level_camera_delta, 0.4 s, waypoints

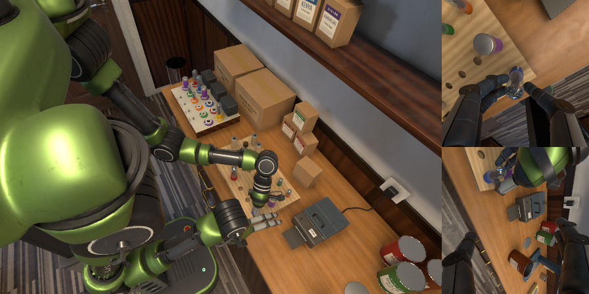R 107 789 239, 64 73 24, 69 -68 26, 126, tips 0 -75 146, 12 74 147, -12 74 147. L 126 900 368, 2 100 6, -26 6 -96, 24, tips 0 22 145, 12 -19 147, -12 -19 147. Base. Camera 996, -2 81 59, 100 2 0

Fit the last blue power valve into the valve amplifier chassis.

R500500500i500500500m500500500 L498467502498507492481t500472487i500520491m500522491 B500500500
